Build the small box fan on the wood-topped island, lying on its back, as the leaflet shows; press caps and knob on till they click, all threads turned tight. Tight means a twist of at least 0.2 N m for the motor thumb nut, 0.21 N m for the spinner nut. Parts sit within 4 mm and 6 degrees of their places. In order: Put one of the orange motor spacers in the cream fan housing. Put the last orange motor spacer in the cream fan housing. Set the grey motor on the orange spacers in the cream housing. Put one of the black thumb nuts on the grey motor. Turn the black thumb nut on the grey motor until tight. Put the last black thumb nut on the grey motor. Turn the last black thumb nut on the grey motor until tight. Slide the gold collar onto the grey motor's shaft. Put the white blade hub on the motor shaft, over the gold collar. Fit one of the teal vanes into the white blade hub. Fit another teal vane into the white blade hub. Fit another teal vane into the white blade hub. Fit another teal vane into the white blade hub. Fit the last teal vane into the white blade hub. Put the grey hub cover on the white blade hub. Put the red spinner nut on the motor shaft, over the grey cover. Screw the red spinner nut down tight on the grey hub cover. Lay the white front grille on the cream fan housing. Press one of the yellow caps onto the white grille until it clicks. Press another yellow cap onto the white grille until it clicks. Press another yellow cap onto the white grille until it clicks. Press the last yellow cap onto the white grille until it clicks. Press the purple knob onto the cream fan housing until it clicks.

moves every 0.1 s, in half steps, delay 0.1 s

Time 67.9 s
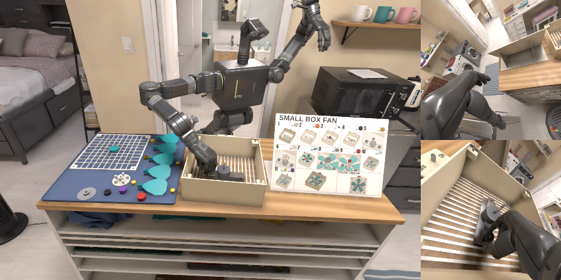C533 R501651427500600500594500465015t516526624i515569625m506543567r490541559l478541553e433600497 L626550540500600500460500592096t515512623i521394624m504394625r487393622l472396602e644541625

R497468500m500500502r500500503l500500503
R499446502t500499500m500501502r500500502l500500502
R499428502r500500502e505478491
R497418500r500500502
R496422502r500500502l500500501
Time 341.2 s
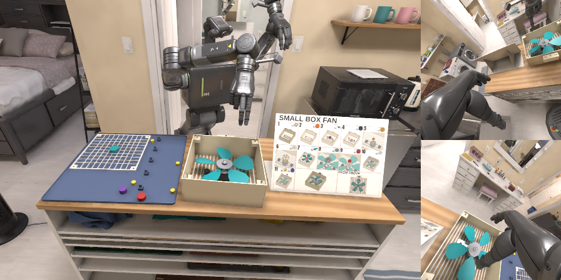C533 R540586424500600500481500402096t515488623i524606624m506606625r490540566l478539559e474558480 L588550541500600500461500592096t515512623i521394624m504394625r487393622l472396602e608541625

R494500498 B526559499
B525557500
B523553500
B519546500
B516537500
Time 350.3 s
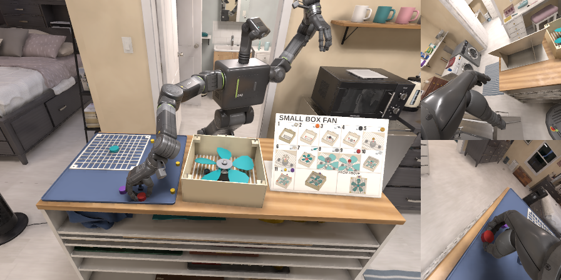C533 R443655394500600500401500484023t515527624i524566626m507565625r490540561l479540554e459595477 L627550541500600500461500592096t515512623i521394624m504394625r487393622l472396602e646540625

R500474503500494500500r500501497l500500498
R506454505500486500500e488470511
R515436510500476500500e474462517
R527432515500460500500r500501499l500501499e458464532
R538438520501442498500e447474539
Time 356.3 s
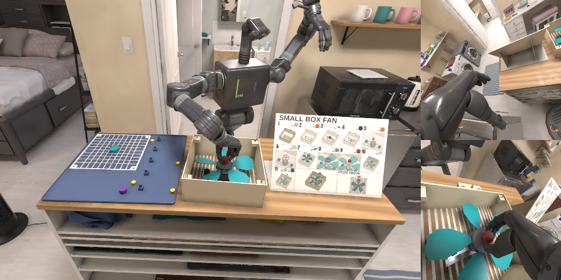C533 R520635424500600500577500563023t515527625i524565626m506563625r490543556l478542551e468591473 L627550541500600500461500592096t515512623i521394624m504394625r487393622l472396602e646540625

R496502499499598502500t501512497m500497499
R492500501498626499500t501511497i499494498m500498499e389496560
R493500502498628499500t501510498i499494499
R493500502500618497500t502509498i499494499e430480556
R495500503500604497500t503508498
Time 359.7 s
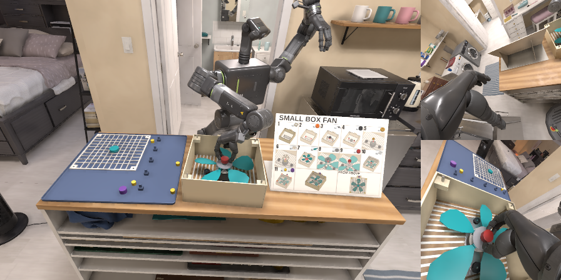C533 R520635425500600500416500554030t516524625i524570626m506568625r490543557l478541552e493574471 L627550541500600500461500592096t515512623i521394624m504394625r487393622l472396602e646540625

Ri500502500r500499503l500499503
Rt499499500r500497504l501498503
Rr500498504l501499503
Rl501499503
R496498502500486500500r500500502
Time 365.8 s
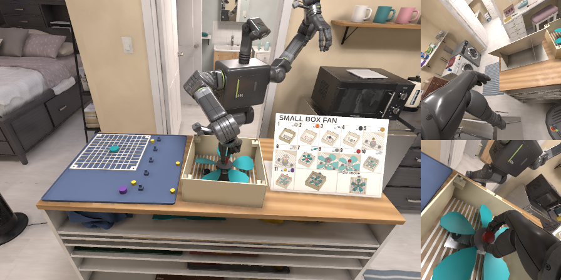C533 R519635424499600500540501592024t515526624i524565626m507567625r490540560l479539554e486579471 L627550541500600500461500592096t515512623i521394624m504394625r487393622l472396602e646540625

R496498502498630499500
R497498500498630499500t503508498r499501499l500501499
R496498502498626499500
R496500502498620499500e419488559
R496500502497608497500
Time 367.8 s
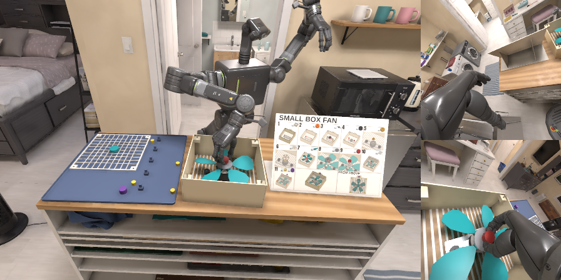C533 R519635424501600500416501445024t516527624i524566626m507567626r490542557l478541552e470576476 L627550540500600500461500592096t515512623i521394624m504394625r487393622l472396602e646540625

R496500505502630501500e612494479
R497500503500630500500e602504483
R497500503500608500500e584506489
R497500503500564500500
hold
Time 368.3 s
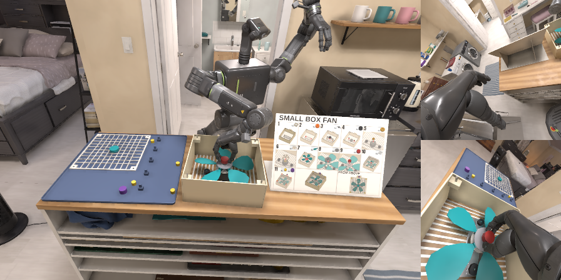C533 R519635424499600500413500550024t516527625i524565626m507567625r490542557l478541552e493575471 L627550540500600500461500592096t515512623i521394624m504394625r487393622l472396602e646540625

hold
hold
R497500503500500500500
hold
hold
hold
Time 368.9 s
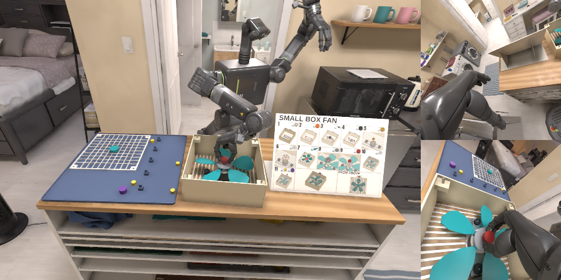C533 R519635424498600500416499555024t516527625i524565626m507567625r490542557l478541552e494575471 L627550541500600500461500592096t515512623i521394624m504394625r487393622l472396602e646540625

Rt499505499i500497499m500498499
R497500503500498497500t500501500i500499500m500499500
Rt500499500i500501500m500501500
R497500503t500498500i499501500m500501500
R497500503500498497500t500498500i499502500m500502500
Rt500498500i500502500m500503500
Rt499495500i500507499m500505500r500500502l500500502
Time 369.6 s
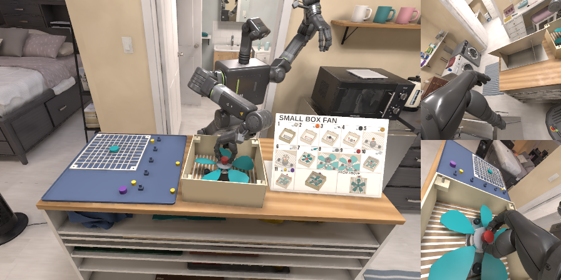C533 R520635424500600500416500554029t516524625i524568626m507569626r490542557l478541552e493575471 L627550541500600500461500592096t515512623i521394624m504394625r487393622l472396602e646540625

Rt499497500r500500503
Ri500503500r500500504l501497503
Rr500498505l501498503
Rl501499503
Rr500498503l500500502
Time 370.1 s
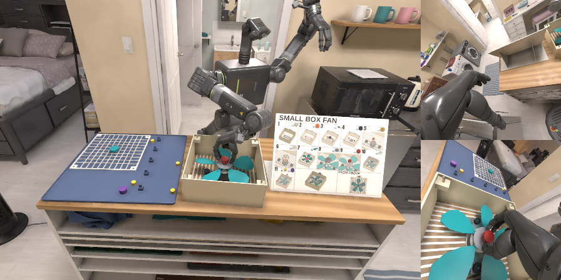C533 R520635424500600500416500554037t515521625i524574626m507573626r490541563l479539556e493575471 L627550541500600500461500592096t515512623i521394624m504394625r487393622l472396602e646540625

R496498502500486500500r500500502l500500502
R496496502500442500500r500500502l500500502
R496496502500400500500e470464516
R496496502498376499500
R495498503500374500500
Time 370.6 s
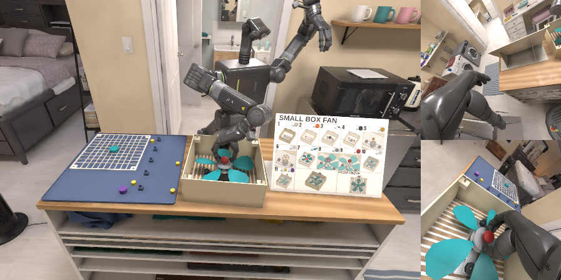C533 R519635424500600500401500513037t515521625i524573626m507573626r490540566l479539559e489571473 L627550540500600500461500592096t515512623i521394624m504394625r487393622l472396602e646540625

R496500502500372500500
R497500500500374500500
R499500502501372498500e394532527
R496500502501372498500
R495500503498372499500
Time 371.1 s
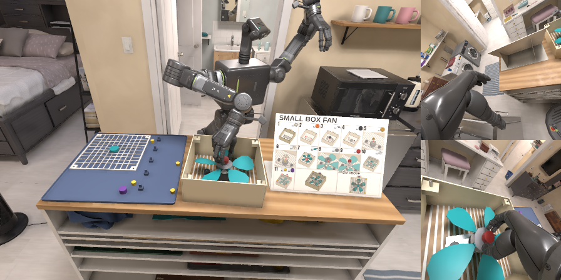C533 R520635424500600501441501419037t515521625i524573626m507573626r490540566l479539559e466570480 L627550541500600500461500592096t515512623i521394624m504394625r487393622l472396602e646540625

R495498503498376499500
R496498502498384499500
R496500499500394497500e450534530
R496500499500402497500
R496500499500404497500
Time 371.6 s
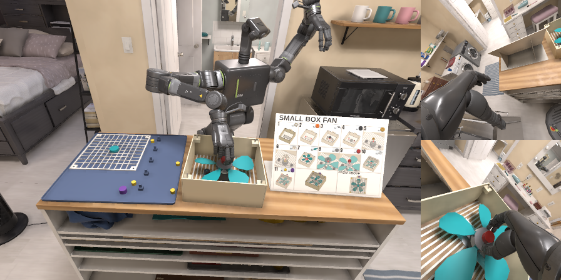C533 R519634424499600500534500406037t515521625i524573626m507573626r490540566l479539559e444582490 L627550541500600500461500592096t515512623i521394624m504394625r487393622l472396602e646540625

R496500499501408498500
R496500499501408498500e513524482
R496500499501406498500
R496502499501402498500
R497498500500394497500
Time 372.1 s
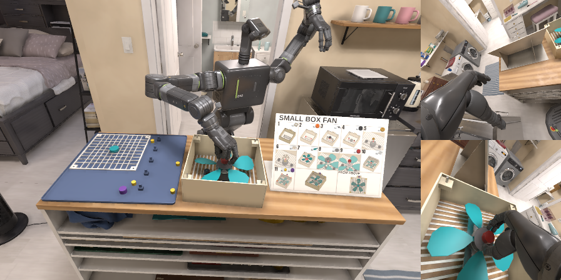C533 R519634424499600500593501464037t515521625i524573626m507573626r490540566l479539559e444589489 L627550540500600500461500592096t515512623i521394624m504394625r487393622l472396602e646541625

R497500500500386497500
R499500502498378499500
R499502502500374500500e624498428
R499502502500372500500
R499500502500378500500
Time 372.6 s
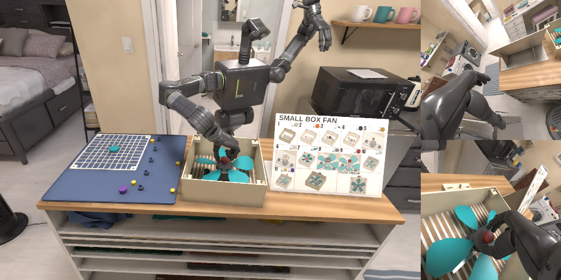C533 R519635424500600500586500551037t515521625i524573626m507573626r490540566l479539559e459590477 L627550541500600500461500592096t515512623i521394624m504394625r487393622l472396602e646541625

R497500503502404501500
R497502503500430503500e595494477
R495504503500448503500e577476488
R496504502499454502500e573460495
R497500503499456502500e581450499 Le507502495
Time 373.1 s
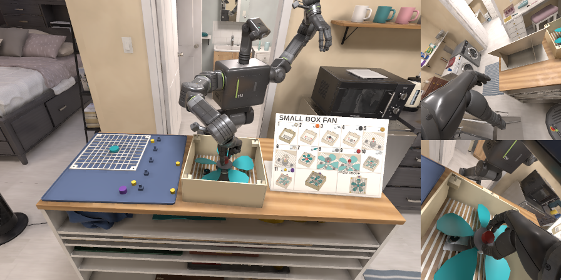C533 R519635424501600501532499595037t515521625i524573626m507573626r490540566l479539559e485587469 L627550541500600500461500592096t515512623i521394624m504394625r487393622l472396602e646540625

R497500503499462502500e575458502
R496498502499478502500
hold
hold
hold
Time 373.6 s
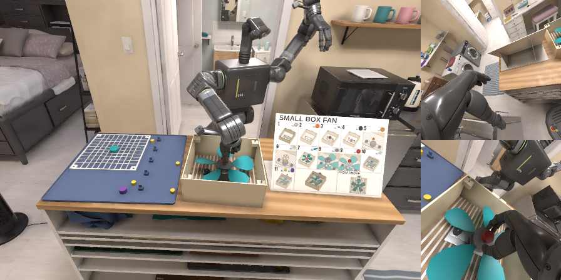C533 R519635424500600500515500599037t515521625i524573626m507573626r490540566l479539559e493580470 L627550541500600500461500592096t515512623i521394624m504394625r487393622l472396602e646540625

hold
hold
Rt500506500i500493500m499495500
Rm499494500
Rt500506500i499493500m500494500
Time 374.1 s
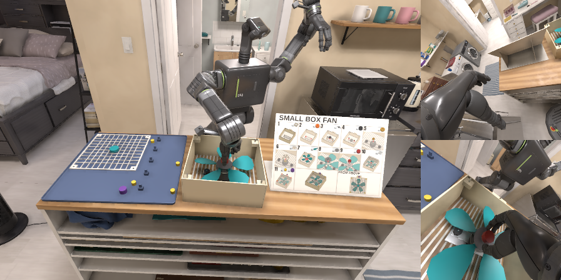C533 R519635424500600500515500599031t515524625i524570626m506570626r490540566l479539559e493580470 L627550541500600500461500592096t515512623i521394624m504394625r487393622l472396602e646540625

Rt500505500i499497500m500494500
Rt500501499i500498499m500494499
Rt500504499i500495499m500498499r500500499
Rt500507498i499493498m500498498r500500497l500501498
Rt500508498l501500497
Rm500497499r500500497l501501497
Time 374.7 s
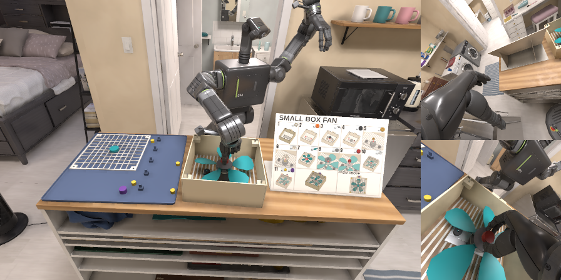C533 R519635424500600500515500599024t515527624i524567626m506566625r490540564l479539557e493580469 L627550541500600500461500592096t515512623i521394624m504394625r487393622l472396602e646540625

Rr500500497l501501498
R497500503500516500500r500500497l500500498
R497502503500560500500r500500497l500500498e451514502
R497502503500602500500e396524510
R495500503500624500500t502507499r500501498l500501498e360532526
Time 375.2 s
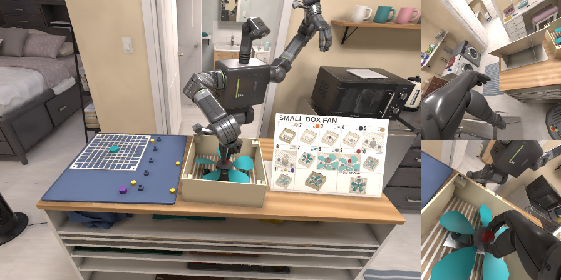C533 R520635424499600500538500592024t514527624i524566626m506566625r490540560l479540554e489581470 L628550541500600500461500592096t515512623i521394624m504394625r487393622l472396602e646540625

R493500502498628499500
R495498503498628499500
R496498502498628499500t503508499r500501499
R496500505500622497500
R496500505500614497500
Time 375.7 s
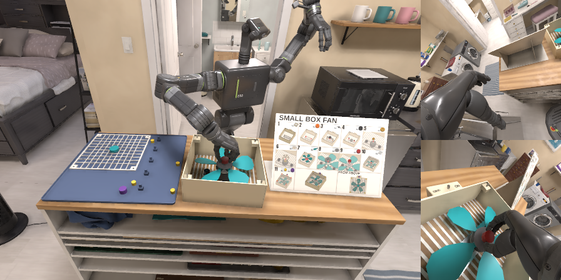C533 R519635424499600500600501503024t514527625i524566626m506566625r490542558l478541553e451585484 L627550541500600500461500592096t515512623i521394624m504394625r487393622l472396602e646540625

R497500503498604499500e449480546
R497500503498596499500
R497500503498590499500t504507498r500501499
R499502504498586499500
R499502504500584500500e504494498
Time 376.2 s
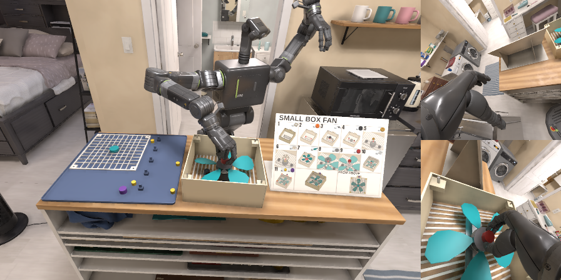C533 R519635424500600500576500435024t514527624i524566626m506566625r490542557l478541552e442582492 L627550541500600500461500592096t515512623i521394624m504394625r487393622l472396602e646540625

R499500504500584500500e515510483
R497500503502590501500e524524470
R497500503500600503500
R499502504499610502500
R500500503499620502500
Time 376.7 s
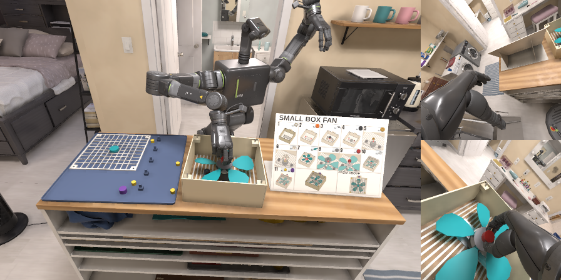C533 R519635424501600501511501401024t515527624i524566626m506566625r490543557l478541552e444584489 L627550540500600500461500592096t515512623i521394624m504394625r487393622l472396602e646540625

R500500503500626503500
R499502502500628503500e627458441
R499500502500630503500
R499500502500630503500
R499502502503628503500e625486463
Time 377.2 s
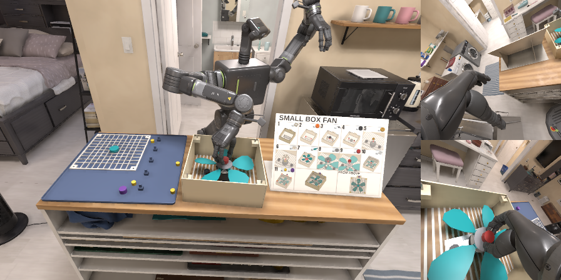C533 R519635424501600499413501450024t515527624i524566626m506566625r490543557l478541552e470577476 L627550541500600500461500592096t515512623i521394624m504394625r487393622l472396602e646540625

R499502502503630503500e622486474
R499500502502630501500e611494480
R499500502502628501500e600508484
R497500500502598501500e581506489
R497500500502552501500
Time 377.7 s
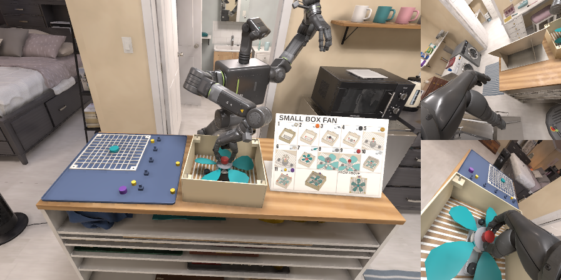C533 R519635424501600500409501542024t515527624i524566626m506566625r490543557l478541552e488575472 L627550541500600500461500592096t515512623i521394624m504394625r487393622l472396602e646540625

R499498502500516500500t504508499
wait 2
R496500502t503505499i500496499
Rt501501500i500499500m500499500
Rt500499500i500501500m500501500
Rt500499500m500502500
Rt500498500i500502500m500502500
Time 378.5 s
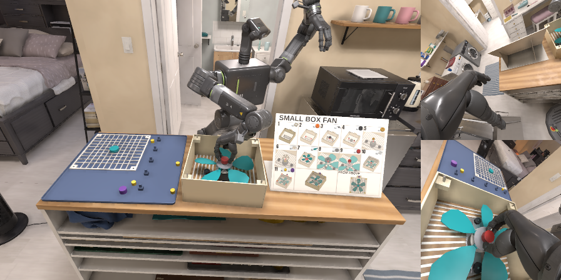C533 R520635424500600500416501554027t515526625i524568626m506568626r490543557l478541552e493575471 L627550541500600500461500592096t515512623i521394624m504394625r487393622l472396602e646540625

Rt500497500i500502500m500503500
Rt500495500i500505500m500505500r500499502l500500501
Rr500500503l501498503
Rr500500504
Rr500500504l501498503
Rl500500502
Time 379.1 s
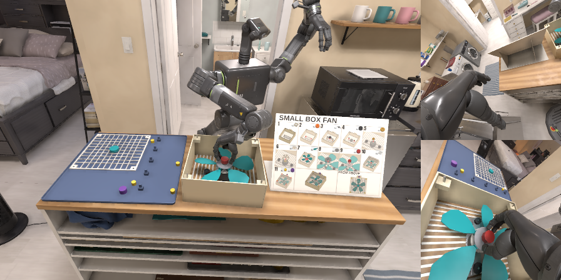C533 R520635424500600500416500554037t515521625i524573626m506573626r490542560l479539555e493575471 L627550541500600500461500592096t515512623i521394624m504394625r487393622l472396602e646540625

Ri500499500l500500502
R496498502500490500500r499500502l500500502
R496496502500448500500
R496496502500404500500l500500501e473464516
R497496503500378500500r500499501l500501501
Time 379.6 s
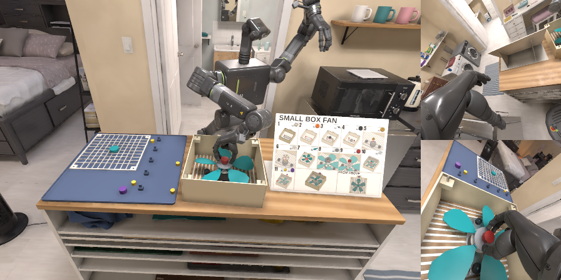C533 R520635424500600500406500535037t515520625i524572626m506573626r490542564l479538558e489572473 L627550540500600500461500592096t515512623i521394624m504394625r487393622l472396602e646540625

R495498503500372500500
R495500503500372500500
R496500502500374500500r500499501
R499500502500372500500e395532525
R497500503500372500500
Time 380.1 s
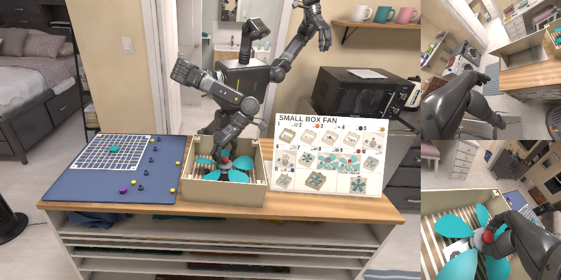C533 R519635424500600500417500444037t515520625i524572626m506573626r490541565l478539559e472568478 L627550541500600500461500592096t515512623i521394624m504394625r487393622l472396602e646540625

R496500502500372497500
R496498502500374497500
R496498502498382499500
R494500500498390499500e448532532
R494500500501400498500
